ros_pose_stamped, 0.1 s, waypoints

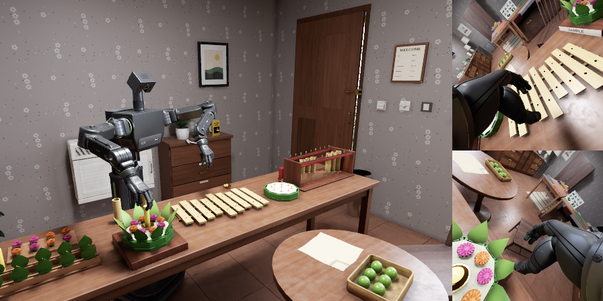R 600 -567 1014, 0 0 -100, 99 -15 0, 47, tips 12 10 105, 20 69 105, 6 69 105, -8 34 55, -18 33 50. L 497 37 987, 0 1 -100, -87 49 0, 47, tips 12 -10 104, 20 -69 105, 5 -69 105, -8 -34 55, -18 -33 50. Base. Camera 1359 -1303 1488, -46 85 -25, 88 47 -1
right_pose: {position: {x: 0.5995, y: -0.5669, z: 1.0141}, orientation: {x: 0.757, y: 0.653, z: 0.002, w: 0.001}}
right_gripper: {position: 0.0471}
right_thumb: {thumb_x: 0.0124, thumb_y: 0.0096, thumb_z: 0.1046}
right_index: {index_x: 0.0204, index_y: 0.0694, index_z: 0.1051}
right_middle: {middle_x: 0.0057, middle_y: 0.0692, middle_z: 0.1054}
right_ring: {ring_x: -0.0083, ring_y: 0.0339, ring_z: 0.0552}
right_little: {little_x: -0.0182, little_y: 0.0331, little_z: 0.0501}
left_pose: {position: {x: 0.4969, y: 0.0370, z: 0.9875}, orientation: {x: -0.507, y: 0.862, z: 0.003, w: 0.000}}
left_gripper: {position: 0.0468}
left_thumb: {thumb_x: 0.0125, thumb_y: -0.0096, thumb_z: 0.1042}
left_index: {index_x: 0.0200, index_y: -0.0687, index_z: 0.1053}
left_middle: {middle_x: 0.0054, middle_y: -0.0693, middle_z: 0.1049}
left_ring: {ring_x: -0.0085, ring_y: -0.0339, ring_z: 0.0554}
left_little: {little_x: -0.0183, little_y: -0.0331, little_z: 0.0498}
base: {forward: 0.0000, left: 0.0000, turn_left: 0.000}

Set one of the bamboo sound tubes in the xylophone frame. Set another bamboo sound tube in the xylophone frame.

right_pose: {position: {x: 0.5988, y: -0.5659, z: 1.0150}, orientation: {x: 0.757, y: 0.653, z: 0.002, w: 0.001}}
right_gripper: {position: 0.0466}
right_index: {index_x: 0.0203, index_y: 0.0696, index_z: 0.1052}
right_middle: {middle_x: 0.0057, middle_y: 0.0694, middle_z: 0.1055}
right_ring: {ring_x: -0.0084, ring_y: 0.0339, ring_z: 0.0544}
right_little: {little_x: -0.0180, little_y: 0.0331, little_z: 0.0498}
left_pose: {position: {x: 0.4966, y: 0.0371, z: 0.9876}, orientation: {x: -0.511, y: 0.860, z: 0.003, w: 0.002}}
left_thumb: {thumb_x: 0.0125, thumb_y: -0.0093, thumb_z: 0.1042}
left_index: {index_x: 0.0200, index_y: -0.0689, index_z: 0.1053}
left_middle: {middle_x: 0.0054, middle_y: -0.0694, middle_z: 0.1050}
left_ring: {ring_x: -0.0085, ring_y: -0.0340, ring_z: 0.0553}
left_little: {little_x: -0.0175, little_y: -0.0329, little_z: 0.0482}
base: {forward: -0.0142, left: -0.0268, turn_left: 0.000}
